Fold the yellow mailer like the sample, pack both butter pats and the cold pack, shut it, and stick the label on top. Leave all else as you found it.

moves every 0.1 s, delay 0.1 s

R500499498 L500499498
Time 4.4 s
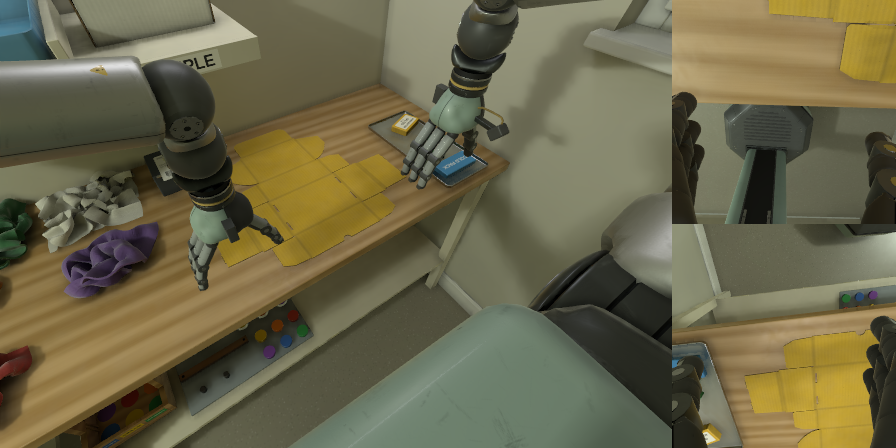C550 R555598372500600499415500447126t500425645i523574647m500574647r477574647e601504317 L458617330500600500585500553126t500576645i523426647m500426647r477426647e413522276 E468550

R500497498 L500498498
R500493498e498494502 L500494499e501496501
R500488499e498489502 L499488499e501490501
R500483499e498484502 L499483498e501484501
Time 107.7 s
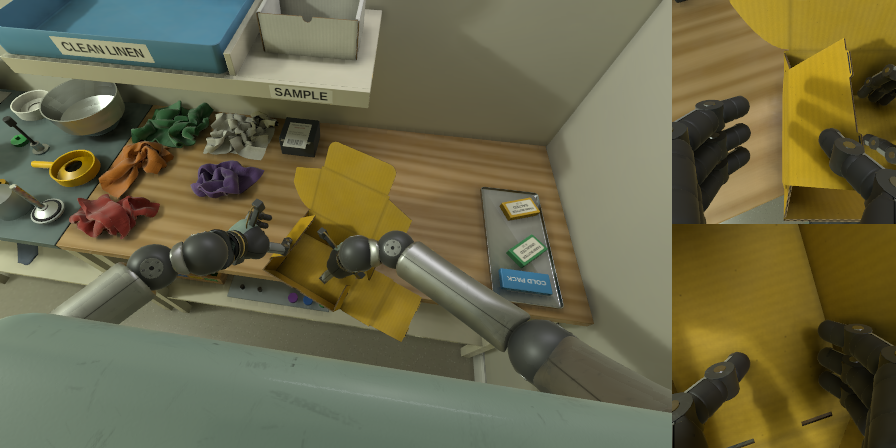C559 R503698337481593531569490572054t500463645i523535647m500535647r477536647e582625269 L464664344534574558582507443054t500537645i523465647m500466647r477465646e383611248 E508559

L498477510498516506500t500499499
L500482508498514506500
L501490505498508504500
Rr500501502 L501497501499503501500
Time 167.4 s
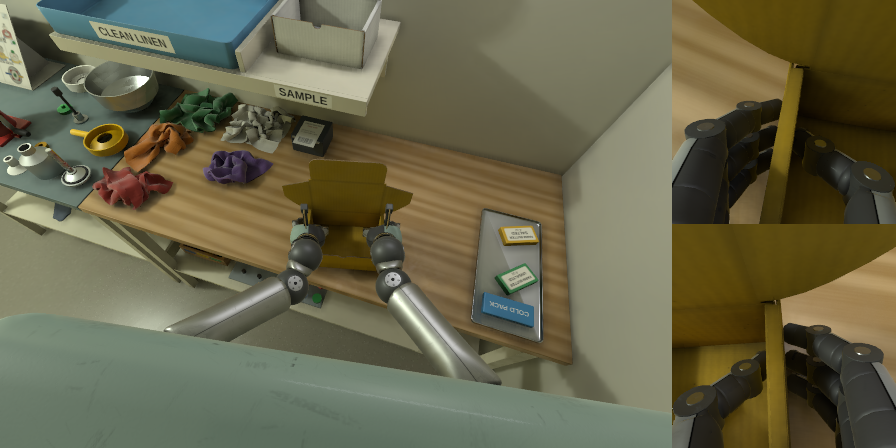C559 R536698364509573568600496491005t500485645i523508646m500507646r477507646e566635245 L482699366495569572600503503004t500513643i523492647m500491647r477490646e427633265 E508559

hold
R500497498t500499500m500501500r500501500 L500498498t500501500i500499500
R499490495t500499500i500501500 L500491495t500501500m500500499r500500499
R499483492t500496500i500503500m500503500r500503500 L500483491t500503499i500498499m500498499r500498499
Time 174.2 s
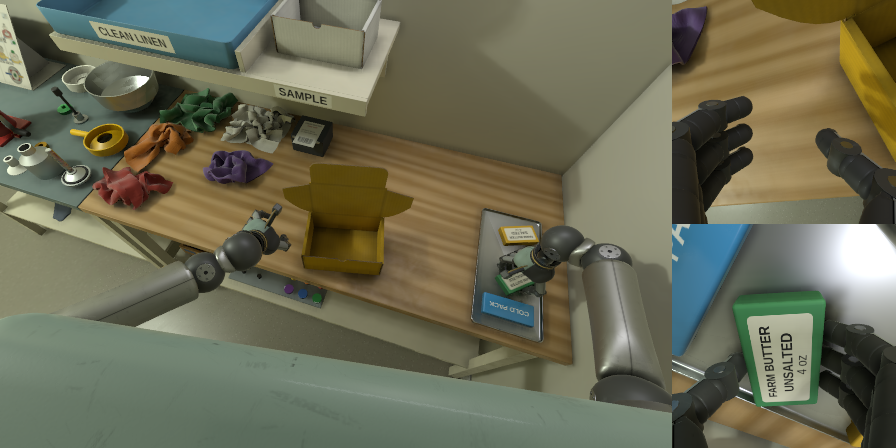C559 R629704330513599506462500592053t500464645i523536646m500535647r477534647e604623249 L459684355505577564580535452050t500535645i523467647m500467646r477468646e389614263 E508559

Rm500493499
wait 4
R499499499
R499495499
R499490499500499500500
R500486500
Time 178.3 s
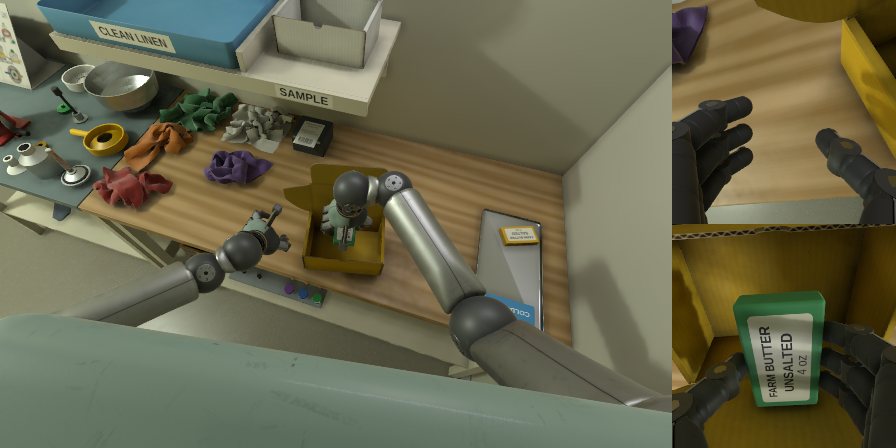C559 R509679356497597524400495507052t500464645i523535646m500534647r477534646e560623276 L459684355506577564580535452050t500535645i523467647m500467646r477468646e389614262 E508559

hold
R501499499
hold
R502499499
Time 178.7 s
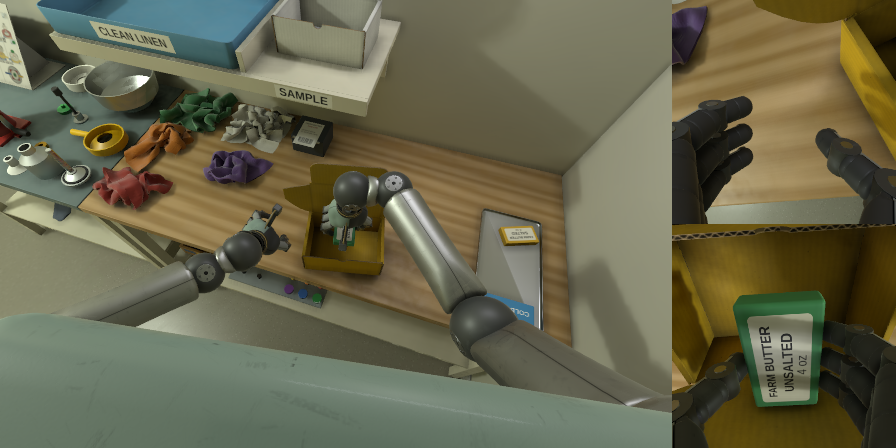C559 R509680357497597524400495507052t500464645i523535646m500534647r477534646e560623276 L459684355506577564580535452050t500535645i523467647m500467646r477468646e389614262 E508559

hold
hold
hold
R501508498499500499500
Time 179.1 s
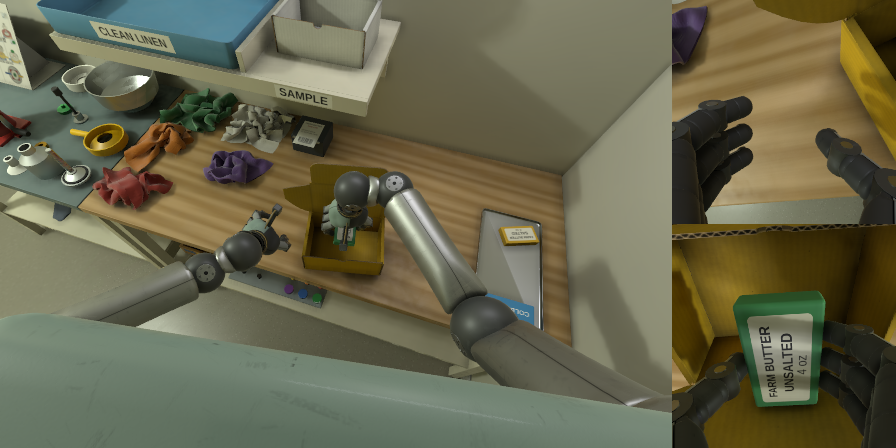C559 R509680357496597524400495507052t500464645i523535646m500534647r477534646e560623276 L459684355506577564580535452050t500535645i523467647m500467646r477468646e389614262 E508559

R501519497497500499500
R501526496496501498500
R501530495496501498500
R500531495496501499500
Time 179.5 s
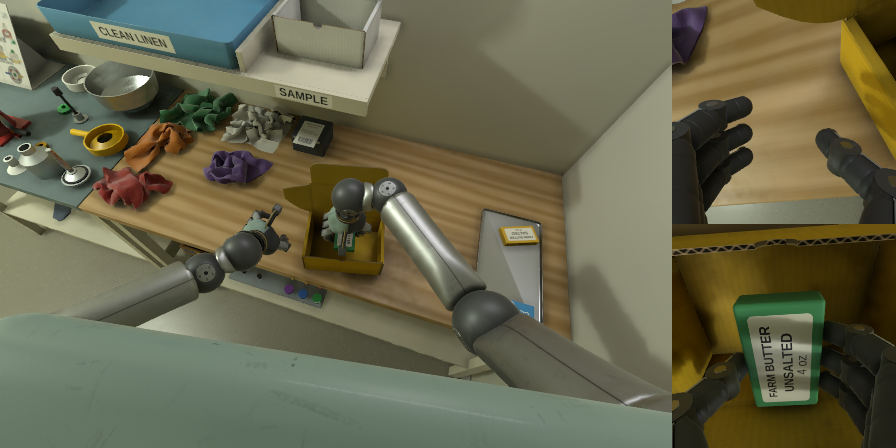C559 R509689356499598519400498508052t500464645i523535646m500534647r477534646e561621278 L459684355506577564580535452050t500535645i523467647m500467646r477468646e389614262 E508559

R501531496496501499500
R500524497497501499500
R501517497
R500511497
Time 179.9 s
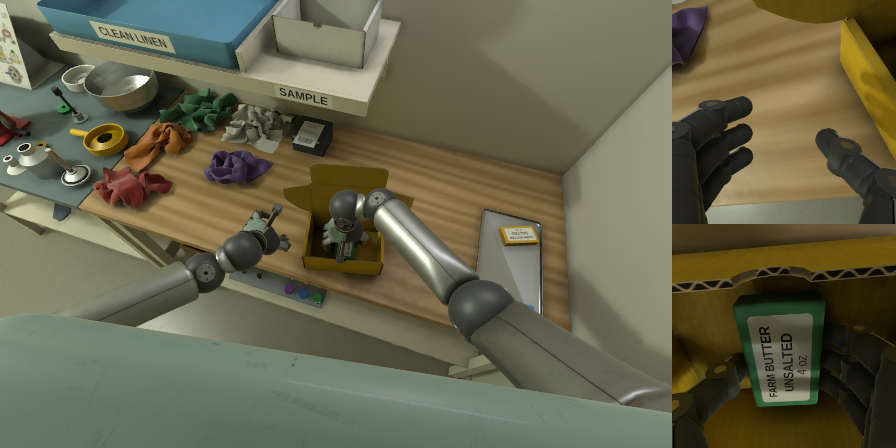C559 R509701355501599514400500510052t500464645i523535646m500534647r477534646e559619281 L459684355506577564580535452050t500535645i523467647m500467646r477468646e389614262 E508559

R501507498500500500500
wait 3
R501499499t500507499i500496500m500495499r500495499
Rt500502500i500499500m500498500r500498500
Rt500499500i500501500m500501500r500501500
hold
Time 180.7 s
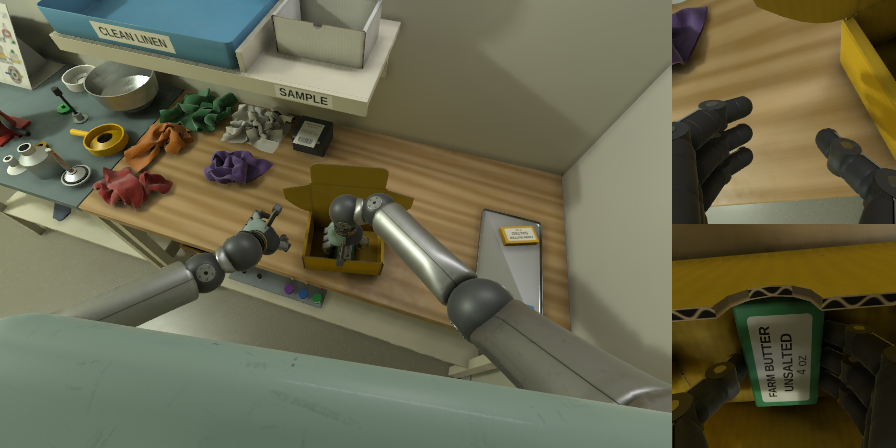C559 R509704354501599514400500510054t500463645i523535646m500534647r477534646e559619282 L459684355506577564580535452050t500535645i523467647m500467646r477468646e389614263 E508559

Ri500501500m500501500r500501500
Rt500499500i500502500m500501500r500501500
Rt500498500i500504500m500503500r500503500
Rt500493500i500508500m500507500r500507500
Rt500491500i500511501m500509500r500509500
Rt500493500
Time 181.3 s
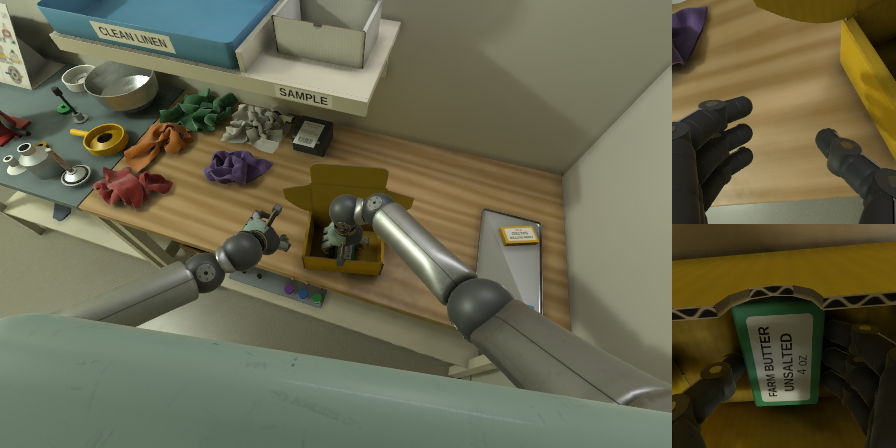C559 R509704354501599514400500510064t500458645i523541646m500540647r477539647e559619282 L459684355506577564580535452050t500535645i523467647m500467646r477468646e389614262 E508559

Ri500508500
Rt500499500
hold
R500499499
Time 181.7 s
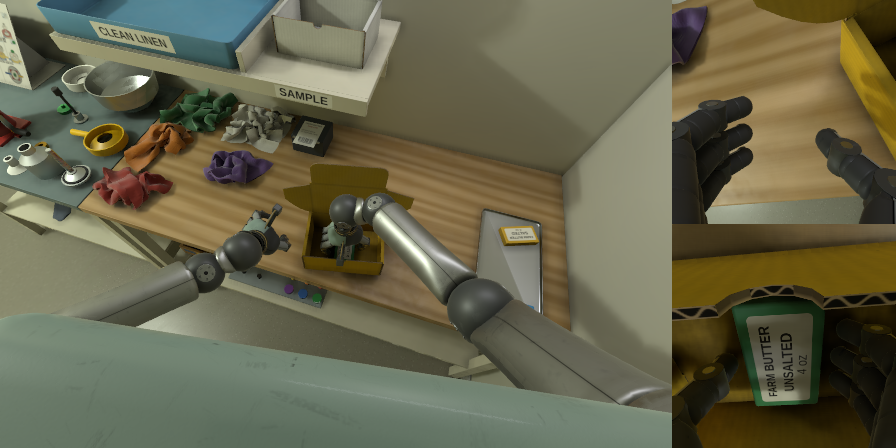C559 R509704354501599514400500510074t500454645i523549646m500545647r477545647e559619282 L459684355506577564580535452050t500535645i523467647m500467646r477468646e389614262 E508559

R500497499i500501500
R501490499i500499500
R501481499501500501500i500496500
R501469498503500502500
R503460497505501502500i500497500
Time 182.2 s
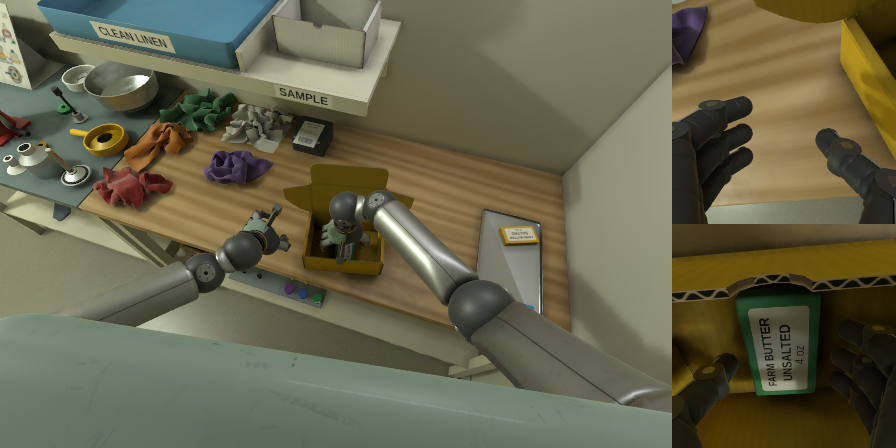C559 R509700354501599515400499510074t500454645i523548646m500545647r477545647e559619281 L459684355506577564580535452050t500535645i523467647m500467646r477468646e389614262 E508559

R512458493507503503500
R523463486508505503500
R540476478507509503500
R553488472506513503500
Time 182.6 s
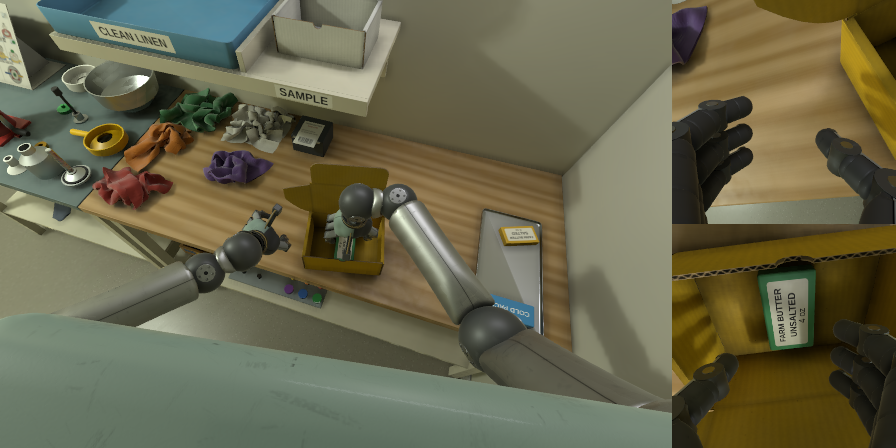C559 R514683352497597524401494513074t500454645i523546646m500545647r477545647e564626271 L459684355506577564580535452050t500535645i523467647m500467646r477468646e389614262 E508559

R561497470504516502500
R563501472503518501500
R564508476501520500500
R564514480500522500500
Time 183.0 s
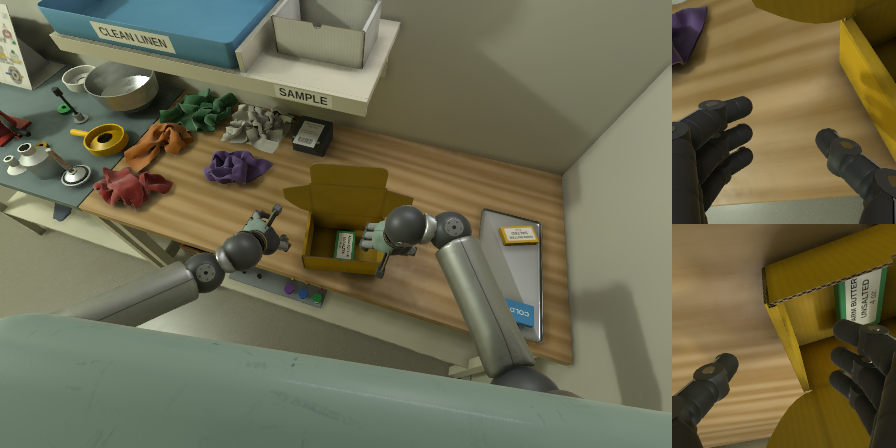C559 R538680341500595532407489535074t500454645i523546646m500545647r477545647e575633250 L459684355506577564580535452050t500535645i523467647m500467646r477468646e389614263 E508559

R562520485500522500500
R560522489501521499500
R561520498500521499500
R561514508499521499500
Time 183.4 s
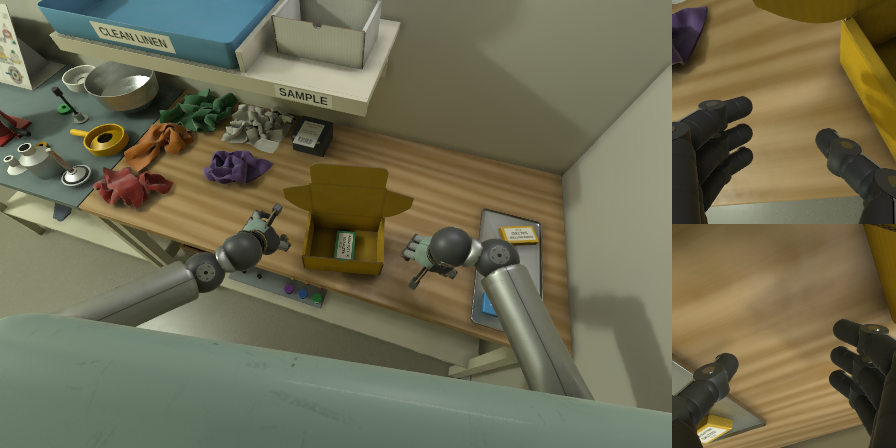C559 R565688334511595530423489563074t500454645i523546646m500545647r477545647e592631239 L459684355506577564580535452050t500535645i523467647m500467646r477468646e389614263 E508559

R560507518499521499500
R561501526499521499500
R559498529498521499500
R560498529498521499500
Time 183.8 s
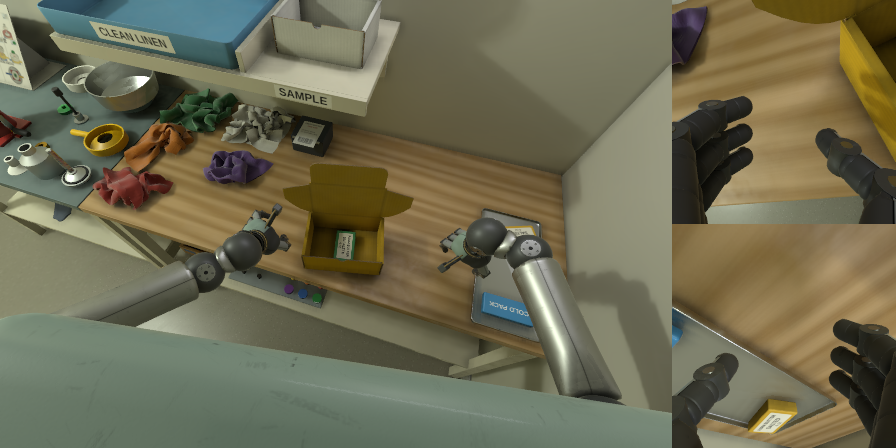C559 R593693341520595524447491584074t500454645i523546646m500545647r477545647e596628244 L459684355506577564580535452050t500535645i523467647m500467646r477468646e389614263 E508559

R559499528498520499500
R558498528498520499500
R555499528498518500500
R550502525497515500500
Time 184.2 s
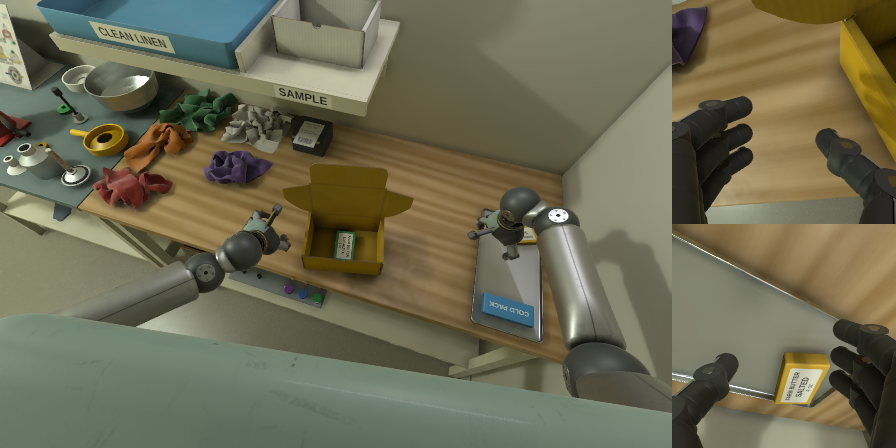C559 R619692354527596512476495597074t500454645i523546646m500545647r477545647e598621262 L459684355505577564580535452050t500535645i523467647m500467646r477468646e389614263 E508559

R539503519496511500500
R529503514497508500500
R515501507
hold
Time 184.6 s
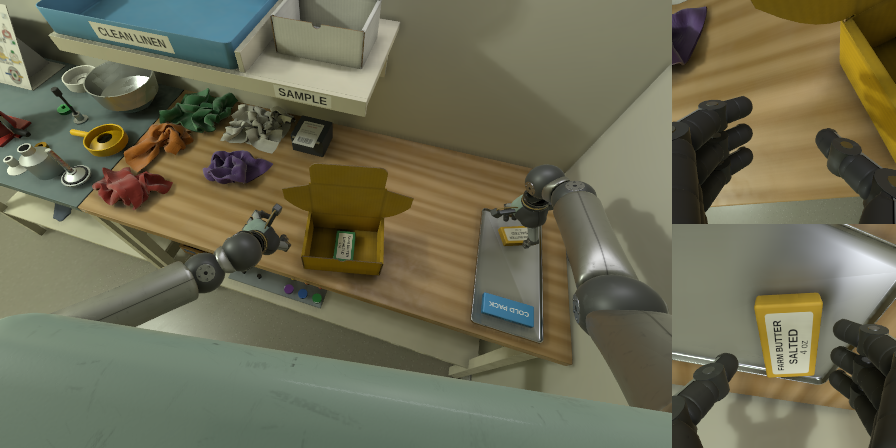C559 R637694363527596502494500600074t500454645i523546646m500545647r477545647e600607281 L459684355505577564580535452050t500535645i523467647m500467646r477468646e388614262 E508559

R500498498500500500500
hold
R499499499
hold
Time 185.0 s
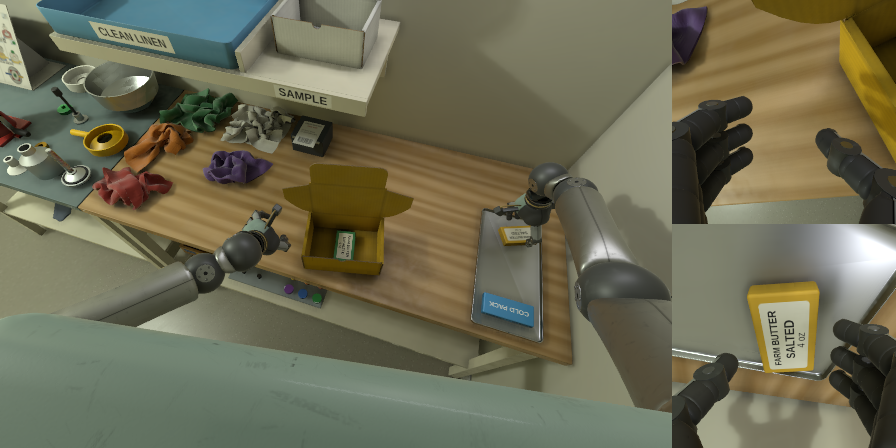C559 R639694364527596501495500600074t500454645i523546646m500545647r477545647e601605284 L459684355505577564580535452050t500535645i523467647m500467646r477468646e388614263 E508559

hold
R498498498
R498498498
hold
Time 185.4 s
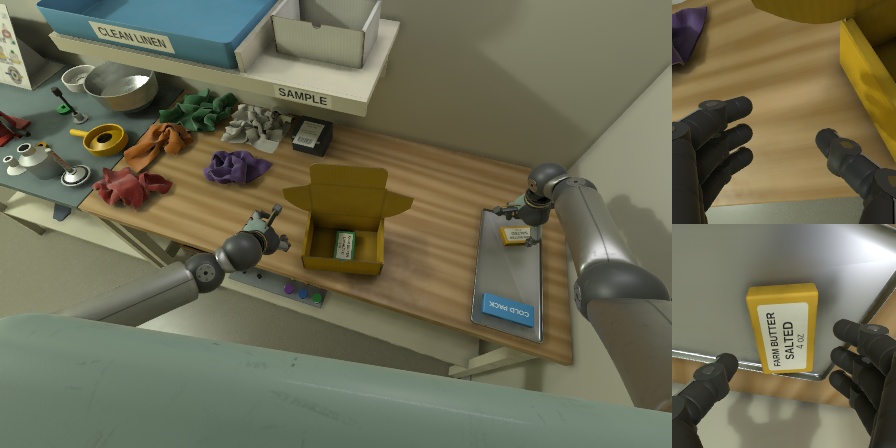C559 R638694364527596501495500600074t500454645i523546646m500545647r477545647e600606283 L459684355505577564580535452050t500535645i523467647m500467646r477468646e389614262 E508559

hold
hold
R500505499
R500512499
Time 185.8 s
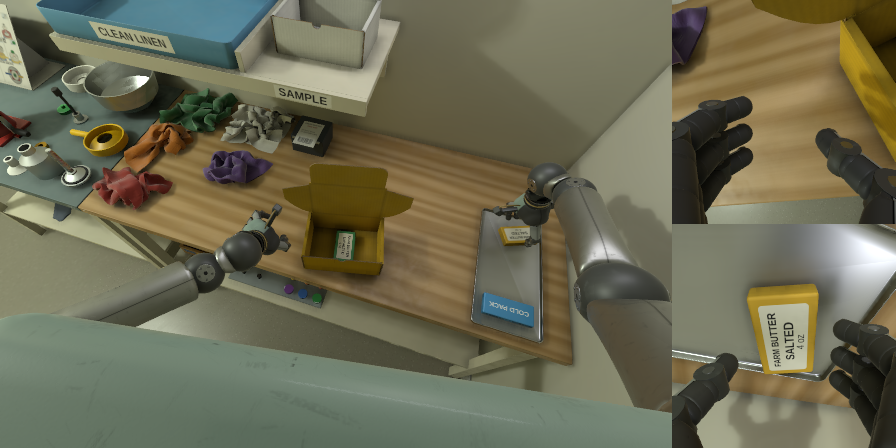C559 R638695364527596501495500600074t500454645i523546646m500545647r477545647e600606283 L459684355505577564580535452050t500535645i523467647m500467646r477468646e388614262 E508559

R499515499500501500500
R500514500
R500511499
R499508498
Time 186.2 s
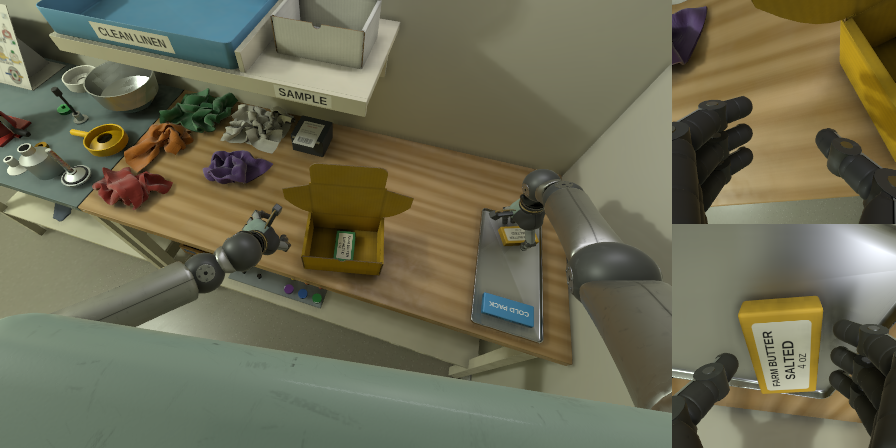C559 R639701364527596501496500600074t500454645i523546646m500545647r477545647e597602289 L459684355505577564580535452050t500535645i523467647m500467646r477468646e388614262 E508559

R499504497
hold
Ri500500501
hold
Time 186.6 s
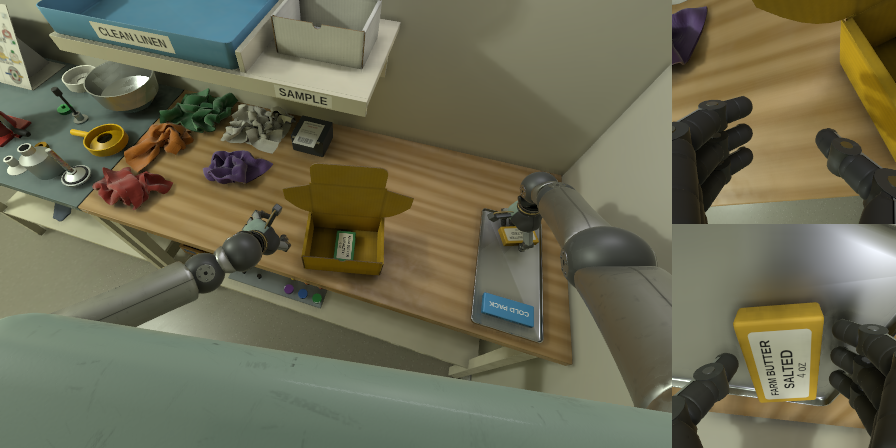C559 R639703365527596501496500600074t500454645i523545646m500545647r477545647e595598294 L459684355506577564580535452050t500535645i523467647m500467646r477468646e389614263 E508559

Rt500501500i500497501m500498500r500498500
Rt500505500i500494501m500495500r500495500
Rt500508500i500491500m500492500r500491500
Rt500511500i500488500m500490500r500489500
Rt500511500i500488500m500490500r500494500
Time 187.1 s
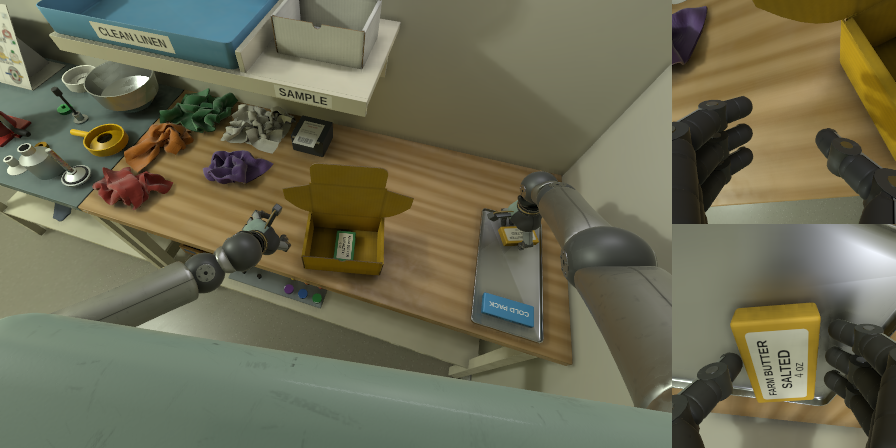C559 R639703365527596502496499600063t500458645i523541647m500539647r477539647e595598293 L459684355506577564580535452050t500535645i523467647m500467646r477468646e389614262 E508559

Rt500502499i500499500m500499500r500499500
Rt500503499i500501500m500500499r500499500
Rt500506499i500500499m500499500r500497500
Rt500506499i500499500m500498499
Rt500508499i500494500m500494499r500494499
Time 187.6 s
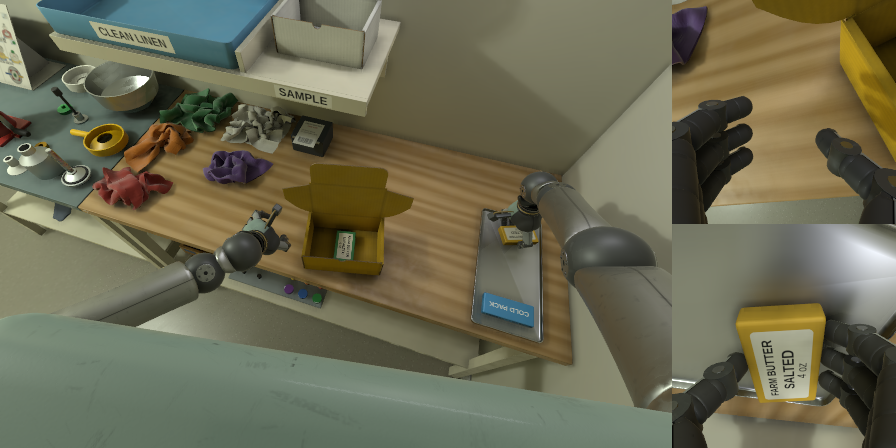C559 R639703365527596502496499600055t500463645i523537646m500536646r477535647e595598293 L459684355506577564580535452050t500535645i523467647m500467646r477468646e389614263 E508559

Rt500508499m500493499r500493499
hold
Rt500508499
Re500503498
R499497495
R499491495e506518482
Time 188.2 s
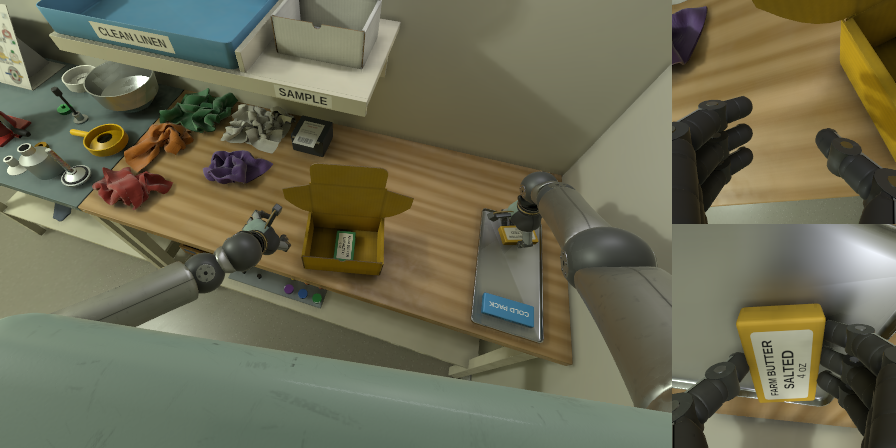C559 R639703365527596502496499600053t500464645i523536646m500535646r477534646e595599293 L459684355506577564580535452050t500535645i523467647m500467646r477468646e389614262 E508559

R497484496501500499500e508523474
R492480493502499499500e508526467
R486479490503498498500e505527465
R480481488504496498500e502526465
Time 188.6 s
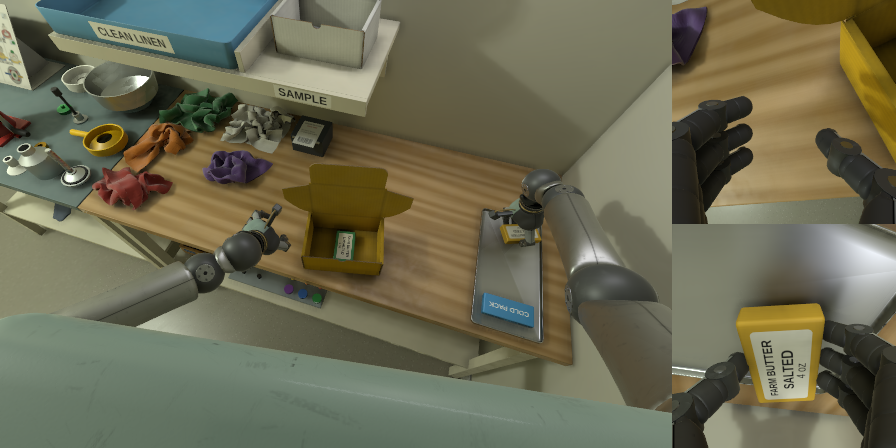C559 R637698363528596503495498600053t500464645i523535646m500534646r477534646e598609281 L459684354505577564580535452050t500535645i523467647m500467646r477468646e388614262 E508559

R466484483504491498500e497527459
R453488476504486499500
R446493473503483500500
R445495472501480500500
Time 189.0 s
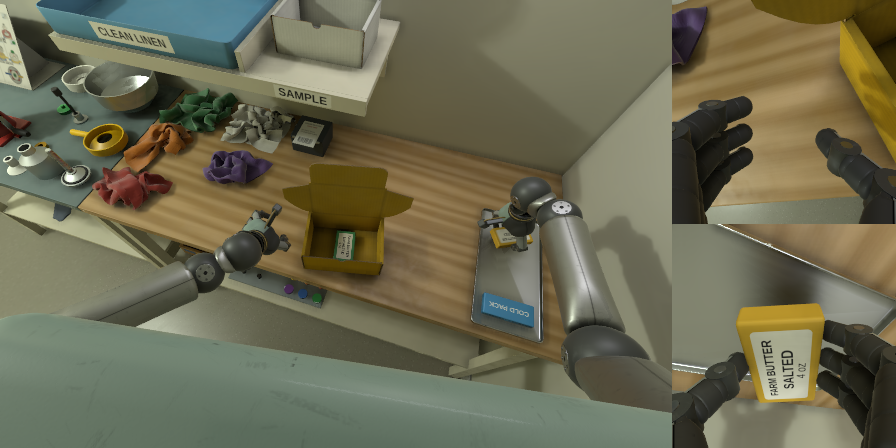C559 R623691356529595512482493598053t500464645i523535646m500534646r477534646e597622262 L459684355505577564580535452050t500535645i523467647m500467646r477468646e388614262 E508559

R443497472500479500500
R443498472501479500500
R444498473501479501500
R444497474500479501500
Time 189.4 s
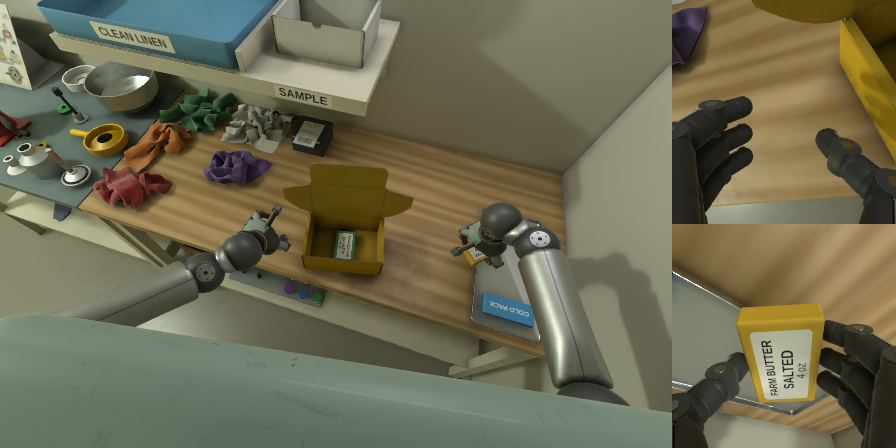C559 R598690344525594522454491588053t500464645i523535646m500534646r477534646e593629244 L459684355506577564580535452050t500535645i523467647m500467646r477468646e389614263 E508559

R444494477500480501500
R445491483500480500500
R444485493500479500500
R445479502500480500500
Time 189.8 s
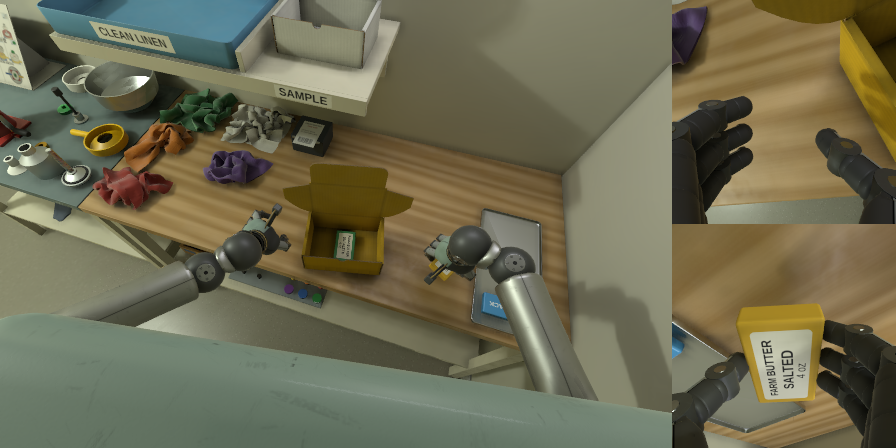C559 R573688334516594529429491569053t500464645i523535646m500534646r477534646e590632235 L459684355506577564580535452050t500535645i523467647m500467646r477468646e389614263 E508559

R444477509499480500500
R443479512499479499500
R442484516500480498500
R444491518500481498500
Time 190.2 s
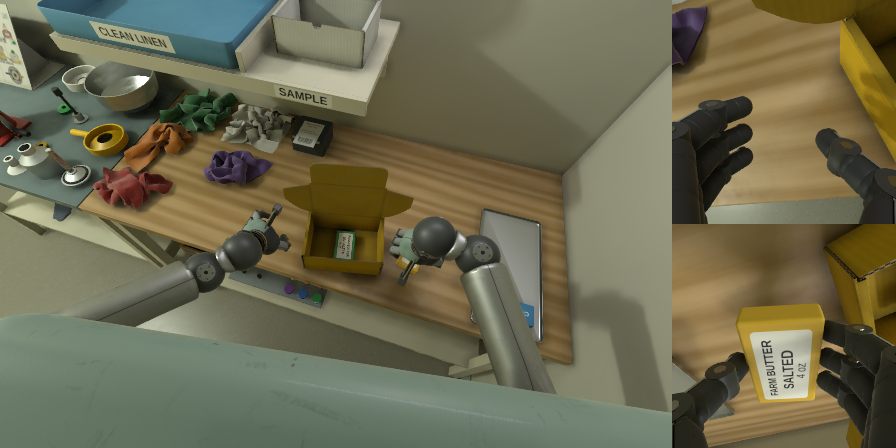C559 R549679337507595532411492544053t500464645i523535646m500534646r477534646e576635241 L459684355505577564580535452050t500535645i523467647m500467646r477468646e389614263 E508559

R448496519499483498500
R453499518499487498500
R456501517499490499500
R460502516499492499500
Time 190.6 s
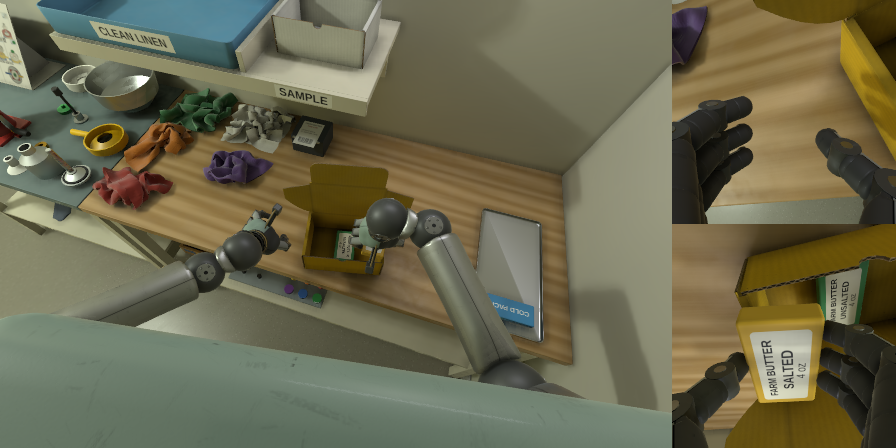C559 R525677345503595532402496521053t500464645i523535646m500534646r477534646e569632257 L459684355506577564580535452050t500535645i523467647m500467646r477468646e389614263 E508559

R466502514500494499500
R474501510500495500500
R486500505
R496499501500499500500
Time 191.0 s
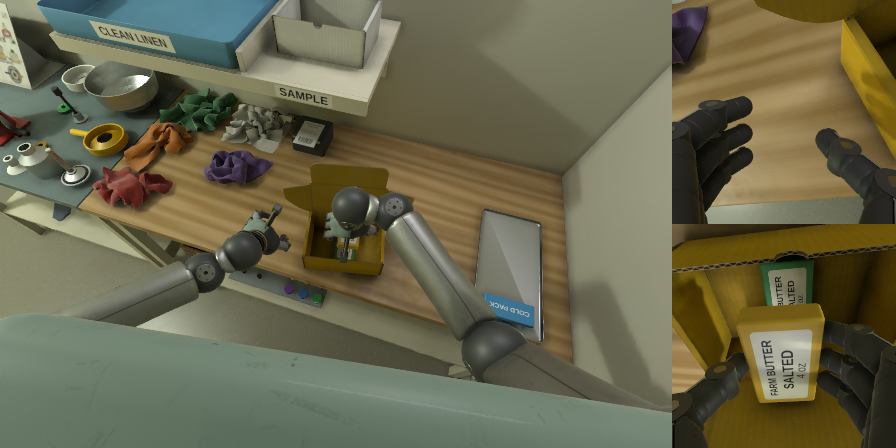C559 R510678352502595531401498511053t500464645i523535646m500534646r477534646e564627268 L459684355506577564580535452050t500535645i523467647m500467646r477468646e389614262 E508559

hold
hold
hold
hold
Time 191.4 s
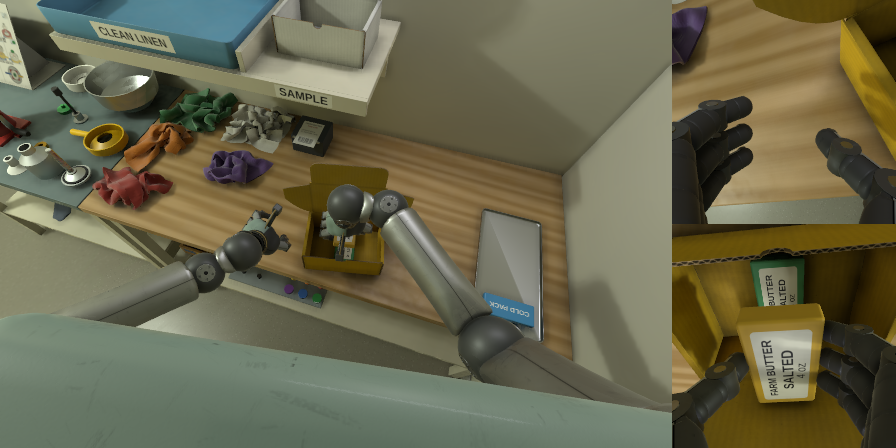C559 R509679352501595531401498510053t500464645i523535646m500534646r477534646e563627270 L459684355506577564580535452050t500535645i523467647m500467646r477468646e389614263 E508559

R502499499
hold
R502499498
hold
hold
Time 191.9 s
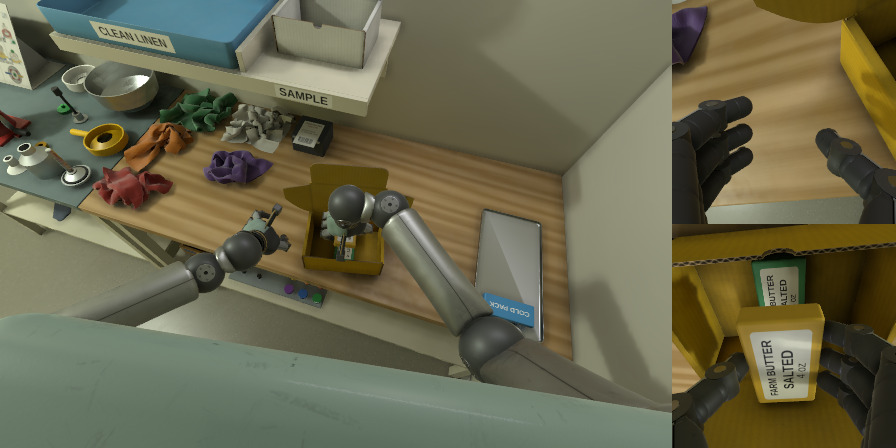C559 R509679352501595531401498510053t500464645i523535646m500534646r477534646e563627269 L459684355506577564580535452050t500535645i523467647m500467646r477468646e389614263 E508559

hold
R500509499
R500521499499500500500
R502529500498500499500
R501530500498500499500
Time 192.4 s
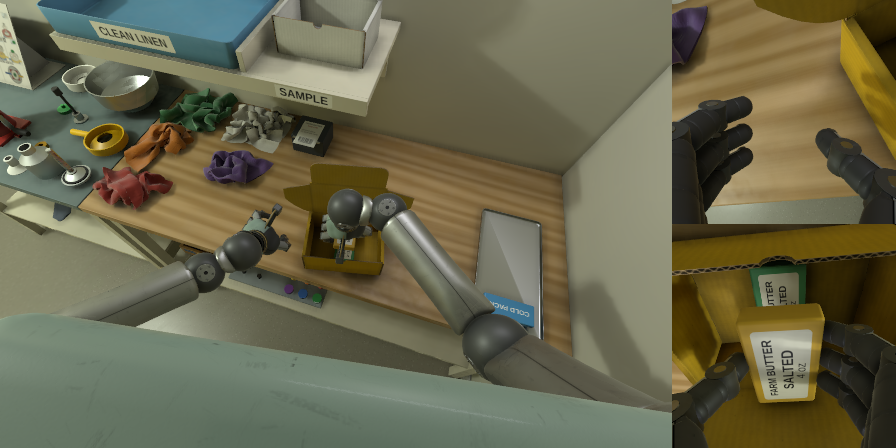C559 R509684352502595530401499510053t500464645i523535646m500534646r477534646e565626271 L459684355506577564580535452050t500535645i523467647m500467646r477468646e389614263 E508559

R501528499498500499500
R501520499
R501514498
R501508498
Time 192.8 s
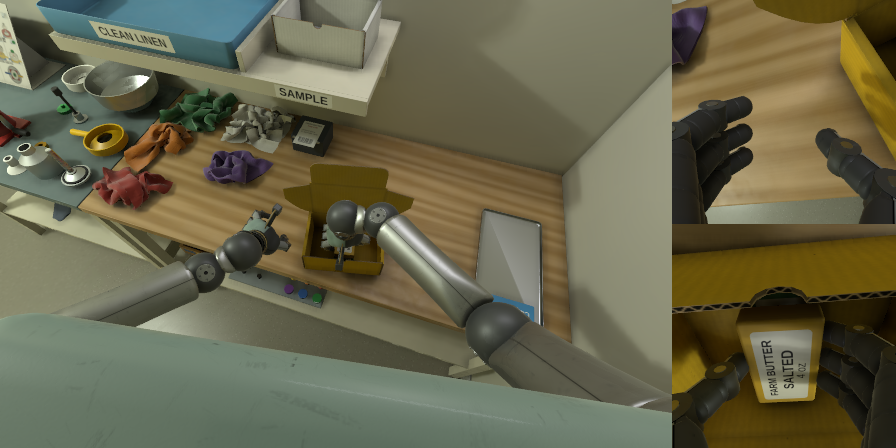C559 R509696352503596527401501510053t500464645i523535646m500534646r477534646e566624274 L459684355506577564580535452050t500535645i523467647m500467646r477468646e389614262 E508559

R501503499
hold
hold
hold
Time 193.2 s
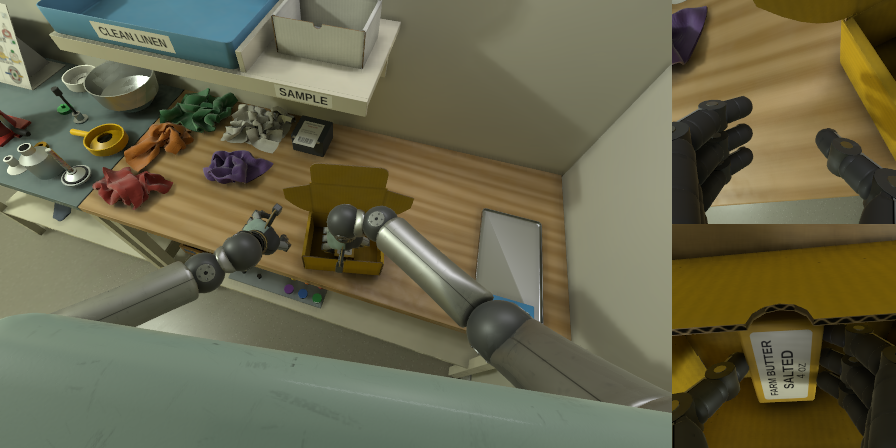C559 R509698352503596528401500510053t500464645i523535646m500534646r477534646e566623275 L459684355506577564580535452050t500535645i523467647m500467646r477468646e389614263 E508559

R500500499t500504500i500498500m500498500r500497500
Rt500499500i500499500m500499500r500499500
Ri500501500m500501500r500501500
R501498498m500501500r500501500
R501491498t500500499i500502500m500502500r500502500
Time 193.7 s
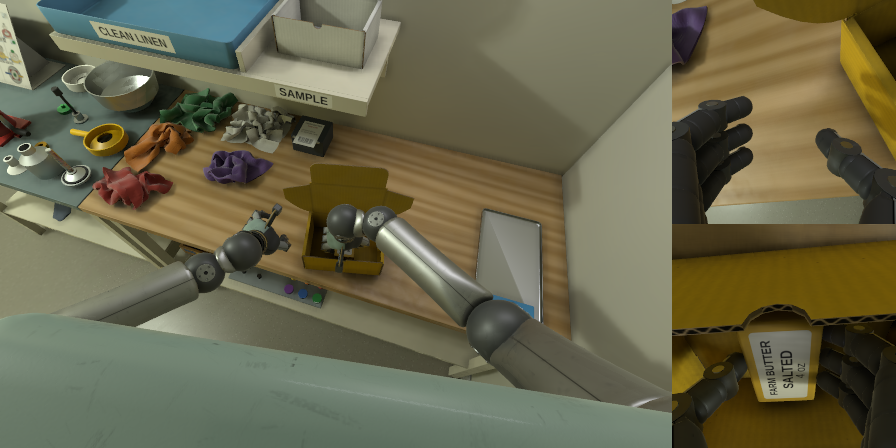C559 R509698353503596528400500510055t500462645i523535646m500535646r477534647e566623275 L459684355506577564580535452050t500535645i523467647m500467646r477468646e389614263 E508559

R501482499t500499500i500502500
R503471498501501501500t500495500i500505500m500505500r500505500
R508464495503502502500t500492500i500508500m500508500r500509500
R522467489503507504500m500508500
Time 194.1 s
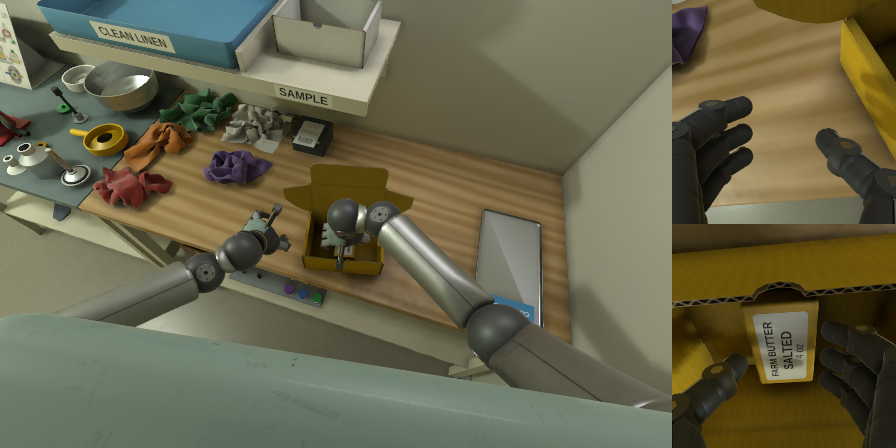C559 R509691352502596528401499511059t500461645i523538646m500537646r477536647e566625273 L459684355506577564580535452050t500535645i523467647m500467646r477468646e389614262 E508559

R538475482502513505500t500495500r500506500
R553486477502518506500
R561495475501522507500
R566502474500527508500
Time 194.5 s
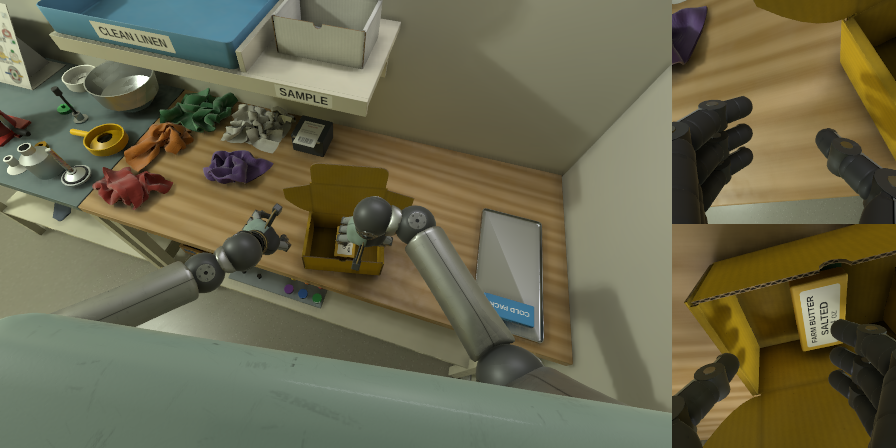C559 R524680346500595532404491527073t500454645i523544646m500545646r477545647e571632257 L459684355506577564580535452050t500535645i523467647m500467646r477468646e389614263 E508559

R564507476500529508500
R565514479500531507500e519502465
R564520483500532507500
R562522484500531506500
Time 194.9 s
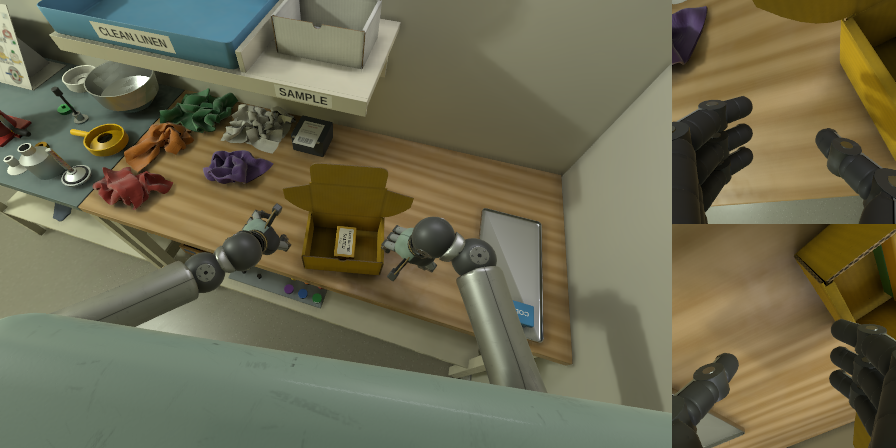C559 R552683336502595531426481564073t500454645i523544646m500545646r477545647e576635238 L459684355506577564580535452050t500535645i523467647m500467646r477468646e389614263 E508559

R560522482499531505500
R559514478497531504500
R559507473495531504500
R557502469494531504500
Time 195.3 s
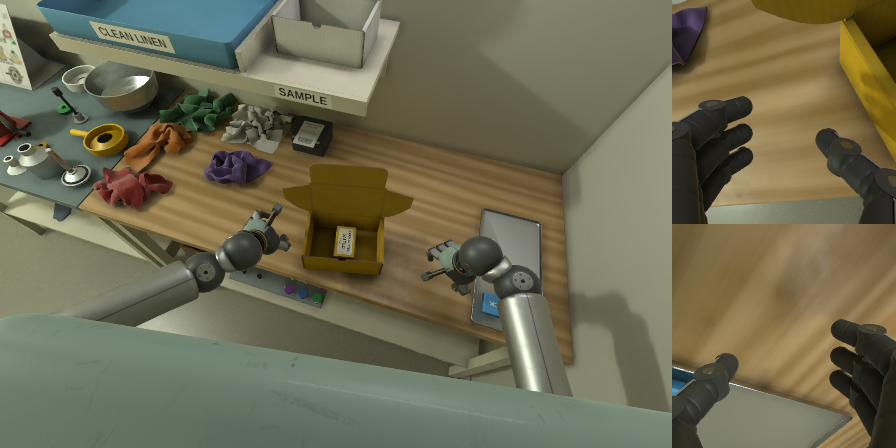C559 R579692329508596527466478591073t500454645i523544646m500545646r477545647e579635227 L459684355505577564580535452050t500535645i523467647m500467646r477468646e389614263 E508559

R558501467493532503500
R555502470491528503500
R550504474490523504500
R539505479490517504500
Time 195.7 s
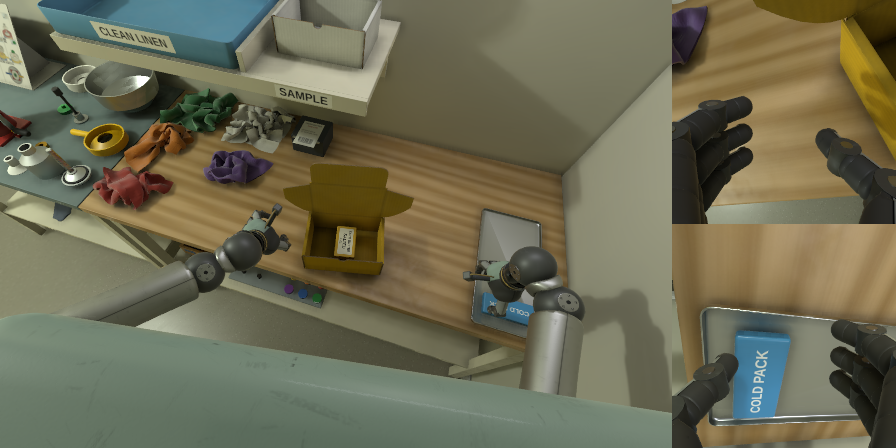C559 R605693316511599512511487598073t500454645i523544646m500545646r477545647e568636228 L459684355506577564580535452050t500535645i523467647m500467646r477468646e389614263 E508559

R528504485491512504500
R515502493495506502500
hold
hold
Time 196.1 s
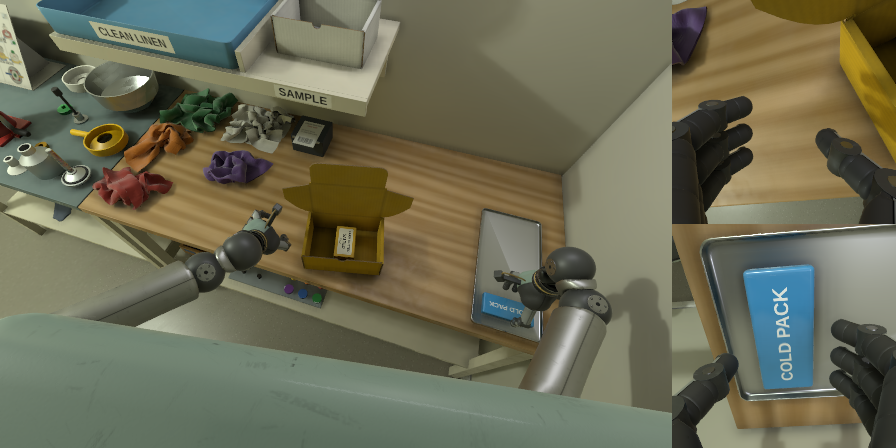C559 R617695308506600498531500595073t500454645i523544646m500545646r477545647e568636236 L459684355505577564580535452050t500535645i523467647m500467646r477468646e389614263 E508559

R499498499
R500500499t500502500i500499500m500498500r500498500
R501506499500500501500t500503500i500498500r500499500
R501513499500500502500t500507500i500496500m500497500r500497500
